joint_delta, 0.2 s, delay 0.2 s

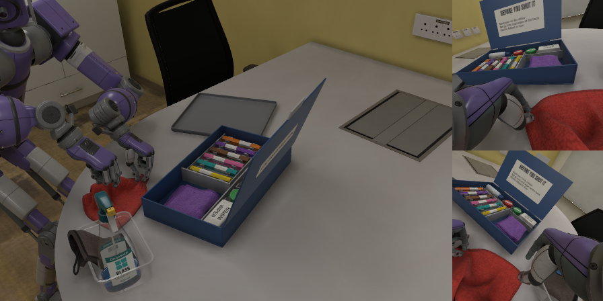R joints 147 68 -119 122 65 -57 63, 516 -241 130, -4 7 -100, 100 1 -3, 17, tips 16 24 125, 15 70 126, 7 43 74, -10 41 66. L joints 77 14 -65 108 12 -91 92, 509 -75 16, 7 -34 -94, -96 -27 3, 0, tips 16 -40 123, 17 -55 124, 7 -45 63, -10 -43 56. Torso joints 319. Base. Camera 1138 -1020 847, -29 78 -56, 95 32 -4

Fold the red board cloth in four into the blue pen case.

R500500500500500500500501t500500500i500500500m500500500r500500500 L509527524533536484471500t502481492i504519492m500500500r500500500
